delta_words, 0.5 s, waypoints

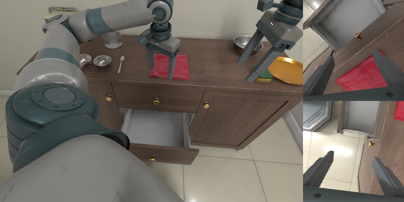R 327 348 421, -16 99 -2, 7 3 100, 87. L 40 433 513, 5 99 10, -80 -2 61, 86. Camera 1340, 0 78 63, 100 0 0

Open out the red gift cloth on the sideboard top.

R left 63 down 42 away 33 tipnear 5 cw 35 tipleft 8 close 11 L right 65 down 24 away 48 tipaway 5 ccw 10 tipright 3 close 15
